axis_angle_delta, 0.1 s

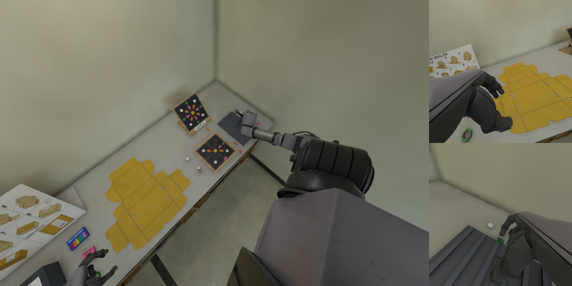R 315 -650 820, 35 0 -94, -16 -99 -6, 28, tips 15 17 109, 23 75 110, 5 43 74, -11 40 66, -27 37 59. L 440 282 1013, -7 -34 -94, -98 18 1, 50, tips 15 -14 124, 23 -79 125, 5 -79 125, -11 -41 66, -27 -38 59. Base. Head -60 65. Camera 190 -53 1660, 21 -37 -90, -87 -50 0

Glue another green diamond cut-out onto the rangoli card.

right position: -0.3 -2.6 -0.6; rotation: -0.05 -0.41 -0.91 6.0; gripper: 2.7; thumb: 0.0 0.1 0.0; index: 0.0 0.0 0.0; middle: 0.0 0.0 0.0; ring: 0.0 0.0 0.0; little: 0.0 0.0 0.0
left position: 0.0 0.0 0.0; thumb: 0.0 0.0 0.0; index: 0.0 0.1 0.0; middle: 0.0 -0.1 0.0; ring: 0.0 0.0 -0.1; little: 0.0 0.0 0.0
base: 0.0 0.0 0.0
